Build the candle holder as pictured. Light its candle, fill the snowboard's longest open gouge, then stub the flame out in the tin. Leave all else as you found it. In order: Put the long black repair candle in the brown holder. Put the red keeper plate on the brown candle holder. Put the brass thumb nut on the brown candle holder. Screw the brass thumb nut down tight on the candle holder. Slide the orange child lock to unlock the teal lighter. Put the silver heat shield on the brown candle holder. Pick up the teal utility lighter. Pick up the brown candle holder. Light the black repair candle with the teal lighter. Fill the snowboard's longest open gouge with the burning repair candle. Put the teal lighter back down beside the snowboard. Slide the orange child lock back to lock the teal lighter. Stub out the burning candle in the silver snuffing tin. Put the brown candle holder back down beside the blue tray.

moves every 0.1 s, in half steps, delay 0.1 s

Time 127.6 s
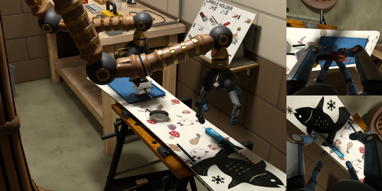C526 R574678572505599489452512587135t500422679i577500679m500577679r424500679e469631565 L494687680487597520403484516034t500528677i527503677m497474677r474496677e403624684

L447514598481504489500t498487493
L449512599481504489500t498487493
L450512597480504486500t498487493
L450514594482504487500t498487493
L457520577484502491500t498487494
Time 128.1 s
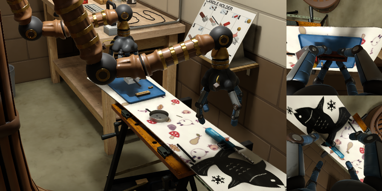C526 R575679571505599489452512587135t500422679i577500679m500577679r424500679e469631565 L481691706499600501402499522034t500528677i527503677m497474677r474496677e381632683

L470528555487502493500t498487494
L483542530t498487493
L491548513498500499500t498487493
L496544502t498487493
L497534500t498487493
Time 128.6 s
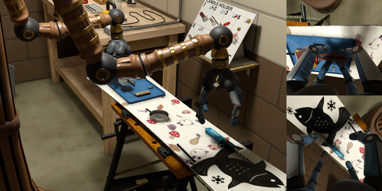C526 R575678571506599489452512587135t500422679i577500679m500577679r424500679e469631565 L476702717503600493403504523034t500528677i527503677m497474677r474496677e377633682

L497518500t498487493
Lt498487493
Lt498487494
Lt498487494
L498498499t498487493
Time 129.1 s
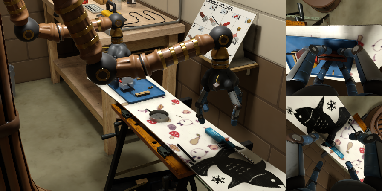C526 R574678571506599489452512587135t500422679i577500679m500577679r424500679e469631565 L476706717503600494403504523034t500528677i527503677m497474677r474496677e377633682

L498504499t498487493
L498510499t498487493
L497512500t498487493
L497510500t498487493
L497508500t498487493
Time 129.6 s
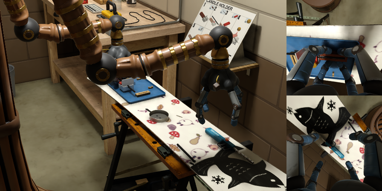C526 R574678571505599489452512587135t500422679i577500679m500577679r424500679e469631565 L476708717503600494403504523034t500528677i527503677m497474677r474496677e377633682

L497508498500502500500t498490496i488494494m505514493r513507494
L497504500t499497499i496496499m504505498r504504499
L497500500t500501500i501500500m500499500r499500500
Lt500501500r499501500
Lt500502500i502499500m501498500r498501500
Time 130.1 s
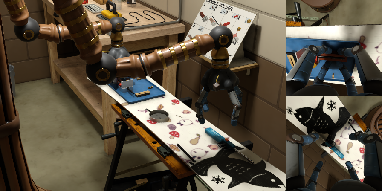C526 R574678571506599489452512587135t500422679i577500679m500577679r424500679e469631565 L476710716503600494403504524037t500529678i528505677m496473678r473494677e377633682

Lt500502500i503499500m501498500r498502500
Lt500506500i507498500m502492500r493503500
Lt500508501i509497501m503489501r490505501
Li507497501m502492501r489505501
Li504498501r494503501
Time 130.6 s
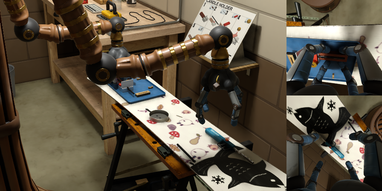C526 R574678571505599489452512587135t500422679i577500679m500577679r424500679e469631565 L476710716503600494403504524053t500537678i536502678m499464678r465498678e377633682

Lr498501501
Lm501499500
hold
Lr501500500
hold
